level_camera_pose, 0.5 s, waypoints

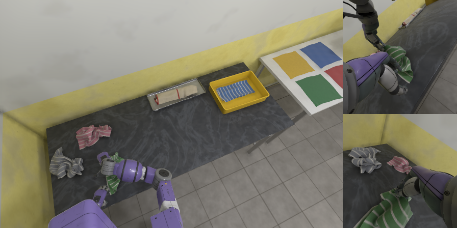R -423 1183 302, -11 99 -5, -56 -3 83, 0, tips 13 42 126, 21 46 124, 4 53 128, -13 47 122. L -389 1223 111, 1 100 9, -4 9 -99, 50, tips 15 -14 124, 21 -79 125, 4 -79 125, -12 -80 122. Base. Camera 1308, 0 87 49, 100 0 0
R394796326489599495444497583000t500500500i500500500m500500500r500500500 L403806278501600509496509401050t500500500i500500500m500500500r500500500 B500500500

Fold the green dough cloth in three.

R414790327478597494446493584000t507542478i497480489m501482491
